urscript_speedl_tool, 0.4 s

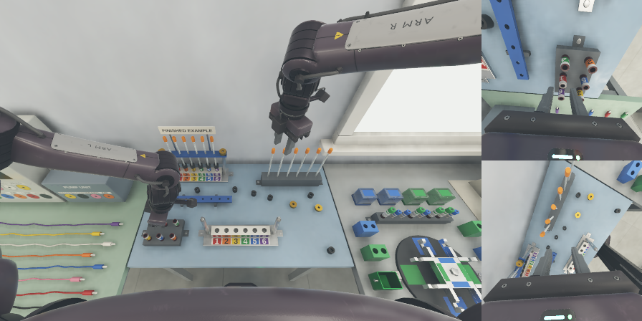R 125 421 383, -1 100 0, 51 0 -86, 38. L -279 649 250, -35 94 1, 0 0 -100, 32. Base. Head 0 52. Camera 1583, 0 79 61, 100 0 0

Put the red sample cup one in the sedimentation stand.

speedl(in_tool([0.000, 0.000, 0.000, 0.00, 0.00, 0.00]), a=5) # right
rq_move(167) # right
speedl(in_tool([0.004, 0.002, 0.018, 0.00, 0.00, 0.00]), a=5) # left
rq_move(181) # left
set_base([0.000, 0.000, 0.000])
set_head([0.00, 0.00])
